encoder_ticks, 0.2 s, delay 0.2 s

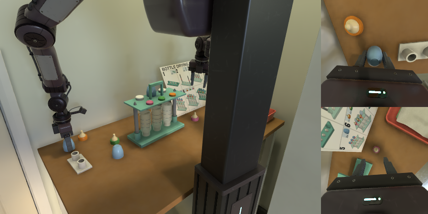R joints -16 -4 13 114 -8 -90 44, 389 -291 211, 13 -3 -99, -76 -64 -8, 53. L joints 52 35 -108 45 -40 3 17, 459 367 23, 0 0 -100, -100 -1 0, 45. Torso joints 944. Base. Camera -421 394 556, 79 -45 -41, -50 -87 -1
1868,2000,2201,3345,1961,1029,2546,53,2644,2451,823,2559,1590,2087,2241,45,944,0,0,2048

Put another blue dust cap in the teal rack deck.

1867,2000,2202,3345,1961,1029,2546,53,2722,2549,813,2744,1542,2032,2289,36,944,0,0,2048
